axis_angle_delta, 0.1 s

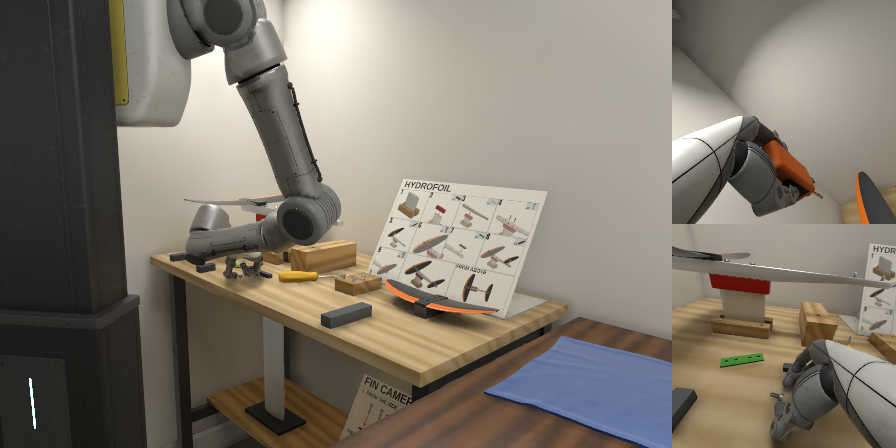R 502 -99 6, 38 27 -88, 61 -79 2, 11, tips 16 31 122, 18 71 124, 7 47 80, -11 44 71. L 730 -12 648, 39 -9 -92, -82 42 -39, 36, tips 14 -24 134, 25 -76 136, 7 -77 136, -11 -67 130. Base. Camera -829 -554 391, 97 14 -17, 15 -99 0

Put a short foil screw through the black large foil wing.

right position: 0.0 0.0 -0.3; gripper: 1.1; thumb: 0.0 0.0 0.0; index: 0.0 0.0 0.0; middle: 0.0 0.0 0.0; ring: 0.0 0.0 0.0
left position: 0.0 0.0 0.1; gripper: 2.1; thumb: 0.0 -3.6 -1.3; index: -0.2 1.9 -0.6; middle: -0.1 1.5 -0.6; ring: 0.0 0.0 0.0
base: 0.0 0.0 0.0
